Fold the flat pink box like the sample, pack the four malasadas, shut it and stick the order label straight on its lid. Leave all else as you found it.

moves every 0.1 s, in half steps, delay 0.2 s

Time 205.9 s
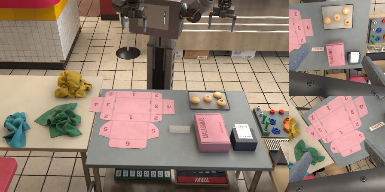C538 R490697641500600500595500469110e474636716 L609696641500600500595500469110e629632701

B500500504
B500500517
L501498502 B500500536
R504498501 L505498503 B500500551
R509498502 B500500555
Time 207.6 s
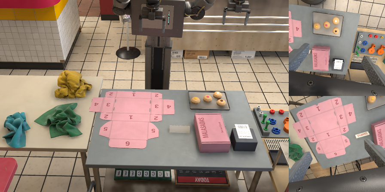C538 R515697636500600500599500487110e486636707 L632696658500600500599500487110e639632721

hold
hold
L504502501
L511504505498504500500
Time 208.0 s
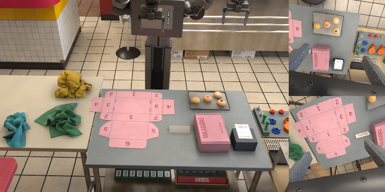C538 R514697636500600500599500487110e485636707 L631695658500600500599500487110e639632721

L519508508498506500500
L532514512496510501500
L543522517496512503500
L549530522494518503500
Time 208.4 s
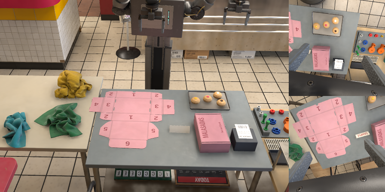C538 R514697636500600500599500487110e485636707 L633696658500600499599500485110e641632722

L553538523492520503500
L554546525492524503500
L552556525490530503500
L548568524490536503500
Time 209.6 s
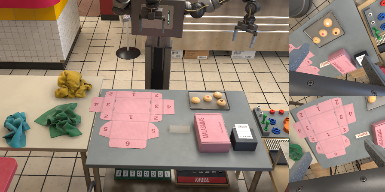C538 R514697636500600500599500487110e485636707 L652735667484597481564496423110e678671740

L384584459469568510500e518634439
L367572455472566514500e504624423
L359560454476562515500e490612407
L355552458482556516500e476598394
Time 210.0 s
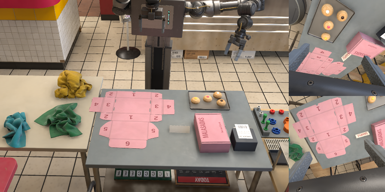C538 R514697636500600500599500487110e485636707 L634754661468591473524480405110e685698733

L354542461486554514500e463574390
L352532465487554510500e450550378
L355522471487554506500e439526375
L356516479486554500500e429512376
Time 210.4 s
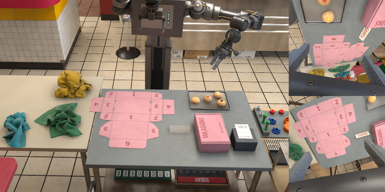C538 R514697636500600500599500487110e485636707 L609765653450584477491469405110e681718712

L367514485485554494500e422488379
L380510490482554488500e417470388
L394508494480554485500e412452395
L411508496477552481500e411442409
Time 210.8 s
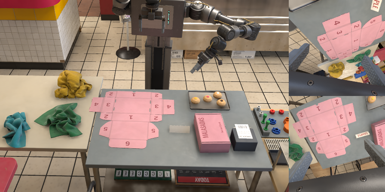C538 R514697636500600500599500487110e485636707 L578769647442581491454459421110e668721688

L427506494477548477500e409428421
L444506489476544473500e409418433
L460504485476540471500e410414447
L475500481476538469500e416412461
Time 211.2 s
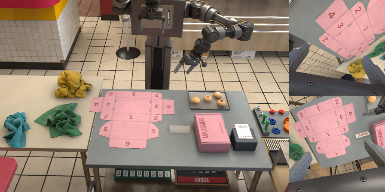C538 R514697636500600500599500487110e485635707 L559771646451587499425457449110e650710669

L489498475476534469500e418412472
L498494472476530469500e423414482
L506492469478526471500e428420491
L512486468478522471500e437424498
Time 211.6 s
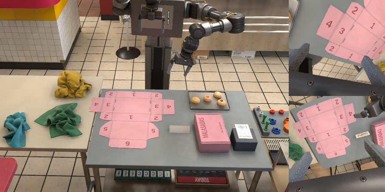C538 R514697636500600500599500487110e485636707 L553771642470595494408469478110e633693660

L516484468480518474500e442434504
L518482469483514476500e450442507
L518484471485512480500e459452507
L515484476488510483500e465460509
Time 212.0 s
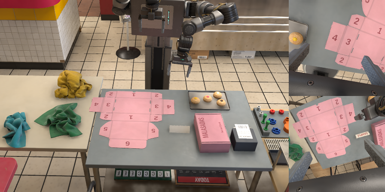C538 R514697636500600500599500487110e485636707 L555769636487598483401486497110e620678659

L512486482490508487500e475470507
L509490489493504491500e483480506
L505496493e490490503
L502498498
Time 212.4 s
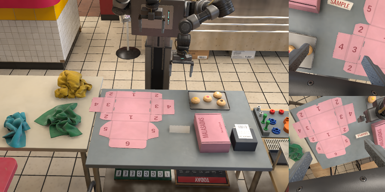C538 R514697636500600500599500487110e485636707 L558766631497597476400498505110e613670661

hold
hold
R475534493496526497460 L482512502500500500460
R450566486489554495460 L464524503500500500460
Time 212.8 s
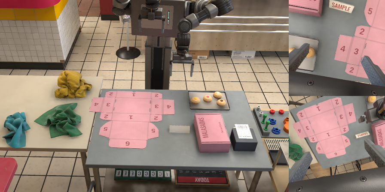C538 R514697636500600500599500487110e485636707 L559766630498597474400500505110e611668662

R429588481487570494460 L448534503500500500460
R425588480487572494460 L442536502500500500460
R427592481487572492460e408518464 L442536504500500500460
R433588483485572494460e403532454 L446536503500500500460
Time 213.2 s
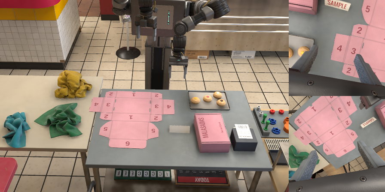C538 R505710634502600493589495454076e476636704 L552770630498597474400500505069e606671659

R433588483485572494460e398550447 L446536503500500500460
R429588481485572494460e404560448 L444538503500500500467
R427590481487570490461e410560457 L444538503
R429588481486570484500e415558469 L444536503
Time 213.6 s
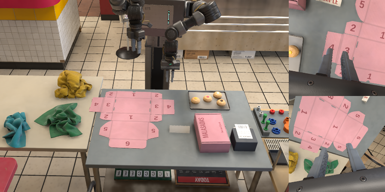C538 R491727630501599483555485418032e457642696 L541778631499597474400500505011e594676656

R431588483486570482500 L446536505
R433588483485570480500e414572475 L446536505
R431588483485570480500e412582475 L446536505
R431590481485568478500 L444536503
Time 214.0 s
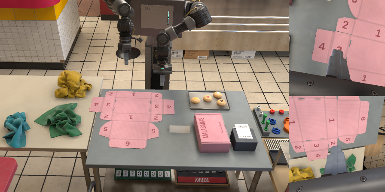C538 R477745626501596474509474404000e440654689 L530785632499597474400500505000e583683654

R429590481485568478500 L444536503
R429588481485568478500 L444536505
R431588483487568476500e431594497 L446536505
R433586483486566472500 L446536503
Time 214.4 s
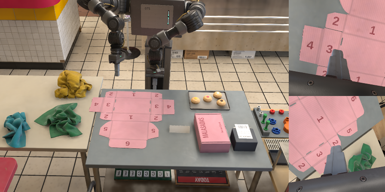C538 R463763622500593464461467414000e424669685 L519792632499597474400500505000e571689654

R431588483486564468500 L446536503e453546508
R429588483483564466500 L446538503e453550510
R429590483483564466500 L450544505e461558509
R433586483483564466500 L458546503e467566508
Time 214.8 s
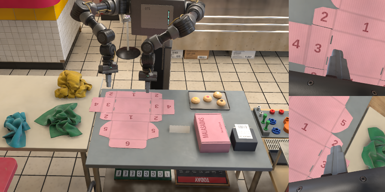C538 R450780619500590456422472444000e410687685 L508800633499597474400500505000e561697655

R433588483483564466500 L468552502e473568508
R437590482485560466500 L478558501e481570509
R450596486489546475500 L486556502e489560508
R464600491492530485500 L494552501
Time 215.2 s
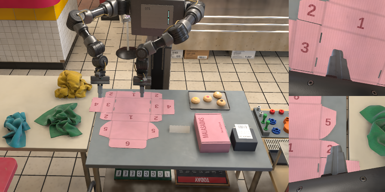C538 R436798615499584446401490487000e400705690 L500810633499597474400500505000e554710657

R485592496495512493500 L500542500
R498572498 L502532500e501532504
R504542499 L502518502
R502516502
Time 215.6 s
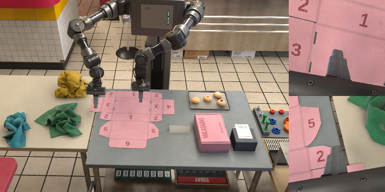C538 R429817614497582443400500505000e398720692 L499819633499597474400500505000e552720659

hold
hold
hold
R502530500500502500500 L502526500
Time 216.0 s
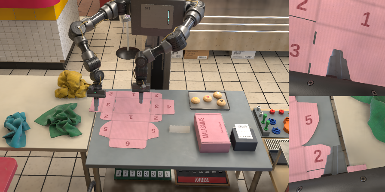C538 R430821614497582443400500505000e399724692 L499821634499597474400500505000e552723659

R504556499 L502550498e499550508
R506562501 L502558500e497558510
R508542499 L502544500e497542508
R516520500 L502532500
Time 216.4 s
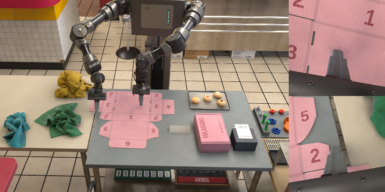C538 R430826614497582443400500506000e401728691 L499825634499597474400500505000e552727660

R520504501 L502526502
R500502500500500500510 L500494502
R500504498500500500505
R499504496
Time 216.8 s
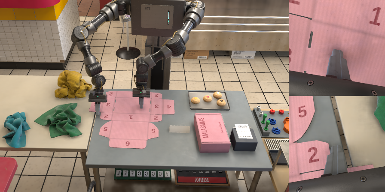C538 R431830614497582442400500506000e403731691 L500831633498596473400500505000e551732661

hold
hold
R502496502 L500504502
L500512500
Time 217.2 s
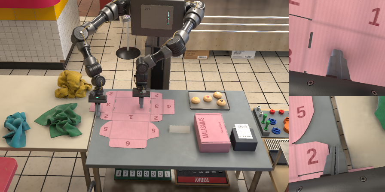C538 R431831614497582443400500506000e403731691 L500831633499597474400500505000e552732661

R502498500 L500516500
R502498500 L502518500
R502498500
hold
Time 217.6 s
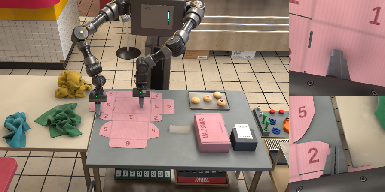C538 R431830614497582442400500506000e403731691 L500831634499597474400500505000e552732661

hold
hold
R500502498
R499504496
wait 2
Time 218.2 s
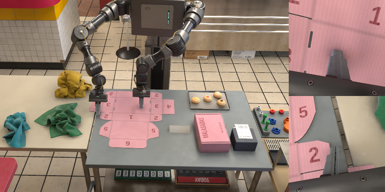C538 R431830614497582442400500506000e402731691 L500831634498596474400500505000e552732661

hold
R501506496502498500500
R503510496
R510510497
R516504498
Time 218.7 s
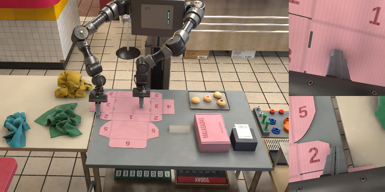C538 R431830614497582443400500505000e403731690 L500831634498596474400500505000e552732661

R514492496500498498500
R510482497501494494500
R512474496500488482500
R513472494500482472500 L500518502
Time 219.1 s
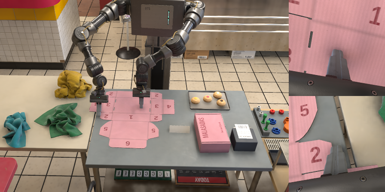C538 R433831614497582443400500505000e404732690 L500831634499596474400500505000e552732661

R515474494500478466500
R517474494498476466500
R521474493498476466500
R527474494498476466500
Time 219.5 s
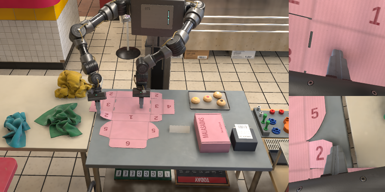C538 R434825614515581444401515495000e398729694 L500831634499596473400500505000e552732661

R544466494498478470500
R564462494499482474500
R588472493
R604496492e532504468
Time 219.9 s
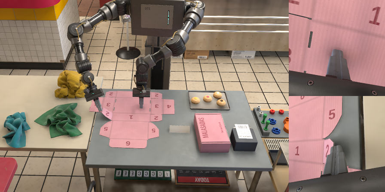C538 R438819613540575447408535480000e395729698 L500831634499596473400500505000e552732661

R606532492
R592562492502498500500
R568568493
R544562498500500500500
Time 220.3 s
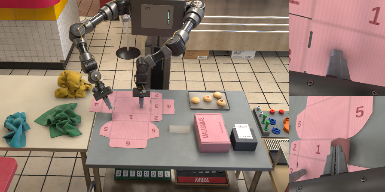C538 R454815613547571448412541476000e399730693 L500831634499596473400500505000e552733661

R518514500499506508500
R496458499500510514500
R473422497501514520500
R458424501503514522500
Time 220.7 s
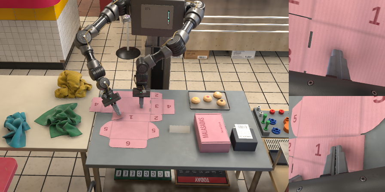C538 R466827612546572448411540477000e407738689 L500831634499596473400500505000e552732661

R448432507503516522500e480428501
R448446515503514522500
R449468539509512519500
R450488565516508516500
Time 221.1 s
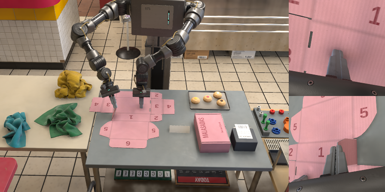C538 R460812613530578445405527486000e402724689 L500831634499596473400500505000e552732661

R451504587522508515500
R449508602524508517500
R450512607524510517500e475470521
R450514609524510517500e478474519
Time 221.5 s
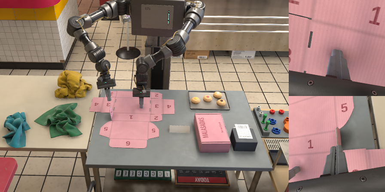C538 R450807624517585450401516494000e397716693 L500831634499596473400500505000e552732661

R454522609524508517500e486482514
R454534607524508515500
R460548598517506510500
R469562589e465548543
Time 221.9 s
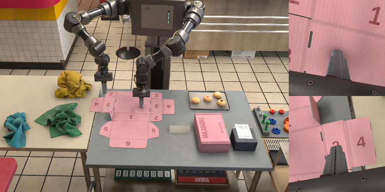C538 R440810646504593463400505502000e392711698 L500831634499596473400500505000e552733661

R479566571e466560547
R484556550
R491536527
hold
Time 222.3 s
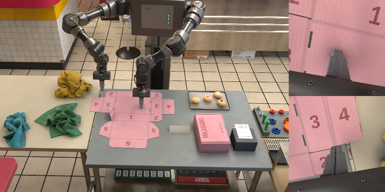C538 R434818662499595470400500505000e387718705 L500831634498596474400500505000e552732661

hold
hold
R504528497
R508552497498500500500
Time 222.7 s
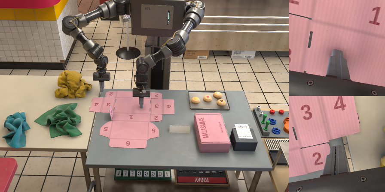C538 R433824668499595470400500505000e385722708 L500831634499596473400500505000e552732661

R510552499
R508528497
R512510496500500500500
R516502498
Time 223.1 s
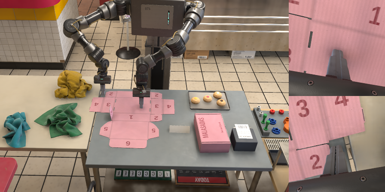C538 R434831668498595469400500505000e387727707 L500831634499596473400500505000e552732661

R518494498501498496500
R512482496501496492500
R511472494499494480500
R513470494500490468500 L500518500
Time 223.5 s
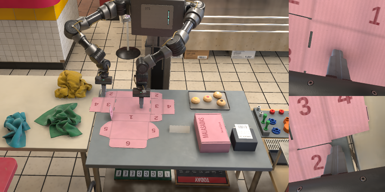C538 R436832668498595469400500505000e388728705 L500831634499596473400500505000e552732661

R515472494499488460500
R515474494497488460500
R519476491497488460500e471490552
R525472493497488460500
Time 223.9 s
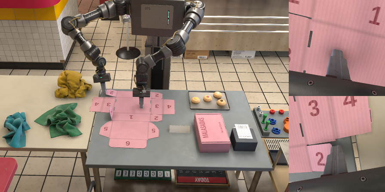C538 R437826668516594470401516499000e381725715 L500831634499596473400500505000e552732661

R545464490497488464500
R565458489498490470500
R589470488
R601494489499498492500
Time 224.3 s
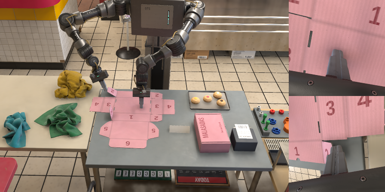C538 R441820667541586470409540491000e377723723 L500831634499596473400500505000e552732661

R604532490
R591554490e548548433
R566566495e546552448
R544560496e534542465
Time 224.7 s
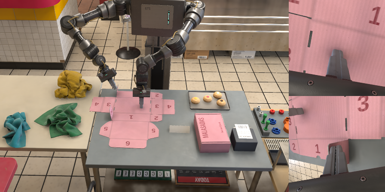C538 R459818666548583471412547489000e381727715 L500831634499596474400500505000e552732661

R518508498501502510500
R500448498501506520500
R489418495502510530500
R489426491502512534500 L502512500
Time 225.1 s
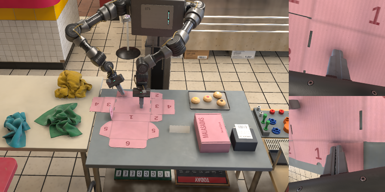C538 R469827666547584471412546489000e389734707 L500831634499596474400500505000e552732661

R492450467502510534500 L512486500
R498476440504508532500 L524454499
R505498413506508529500e593460409 L535434489498498500500
R511510400508508527500e608470413 L544438484496498501500
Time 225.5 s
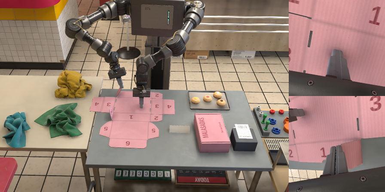C538 R467814664527591469404527496000e394721697 L500831634499597474400500505000e553732660

R511518400507508525500 L558462468488500500500
R508524406505508524500 L570482450480500501500
R505542429502506518500 L581496439474500501500
R504558455502504512500 L586502436472500502500
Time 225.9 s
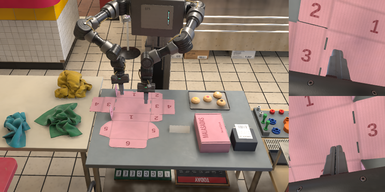C538 R469815645508596473400509502000e413715680 L509819630499595470400500505000e562723655

R501570480 L586504436472500502500e575492484
R501566494 L581504441474500501500
R498556502 L566502449478500501500
R498542502 L551506461484500500500
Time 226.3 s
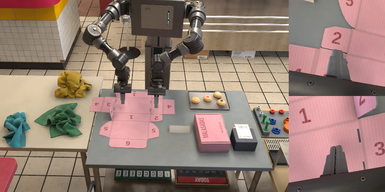C538 R470825635498597475400500505000e426722674 L525819618498589454400500505000e577722651

R498522500 L531516476490500499500
R498522500 L518528485
L505524491
L501512494500500500500
